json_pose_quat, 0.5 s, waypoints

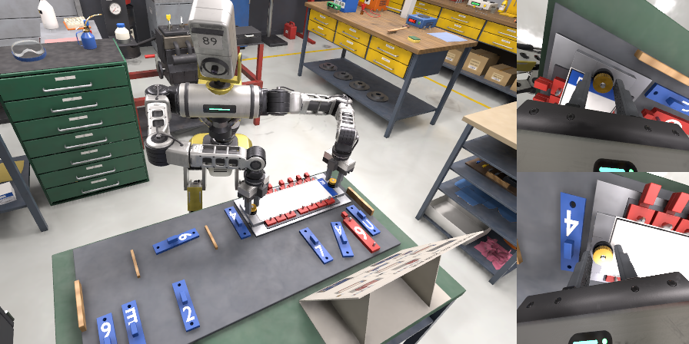R 385 113 65, 0 1 -100, -75 66 0, 37. L 249 437 64, 0 0 -100, 81 58 0, 37. Base. Camera 1161 13 860, -77 11 -63, 8 99 7
{"right": {"position": [0.385, 0.113, 0.065], "rotation": [0.001, -0.414, 0.910, 0.003], "gripper": 0.037}, "left": {"position": [0.249, 0.437, 0.064], "rotation": [0.001, -0.458, -0.889, 0.002], "gripper": 0.037}, "base": [0.000, 0.000, 0.000]}

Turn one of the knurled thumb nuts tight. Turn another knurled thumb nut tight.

{"right": {"rotation": [0.001, -0.323, 0.947, 0.003], "gripper": 0.000}, "left": {"position": [0.249, 0.436, 0.064], "rotation": [0.001, -0.543, -0.840, 0.002], "gripper": 0.000}}
